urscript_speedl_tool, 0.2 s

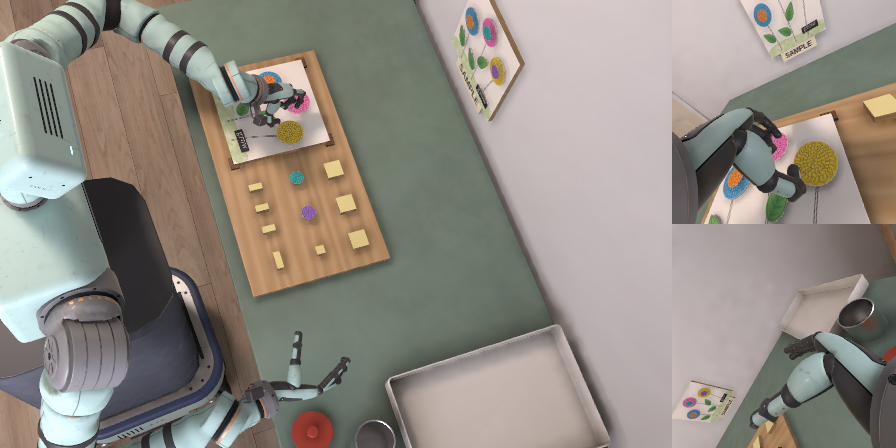R 92 1264 271, 41 -5 91, 85 38 -36, 81, tips 13 -10 103, 18 89 104, 3 90 105. L 25 1403 813, 23 96 -17, -72 5 -69, 28, tips 13 -11 90, 13 -67 91, 5 -36 62. Base. Camera 1465, 9 92 37, 100 -9 0

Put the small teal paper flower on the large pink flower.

speedl(in_tool([0.000, 0.000, 0.000, 0.00, 0.00, 0.00]), a=5) # right
rq_move(0) # right
set_thumb([0.000, 0.000, 0.000]) # right
set_index([0.000, 0.000, 0.000]) # right
set_middle([0.000, 0.000, 0.000]) # right
speedl(in_tool([0.186, 0.132, 0.062, -0.07, 0.24, 0.00]), a=5) # left
rq_move(165) # left
set_thumb([0.000, 0.000, 0.000]) # left
set_index([0.000, 0.000, 0.000]) # left
set_middle([0.000, 0.000, 0.000]) # left
set_base([0.000, 0.000, 0.00])
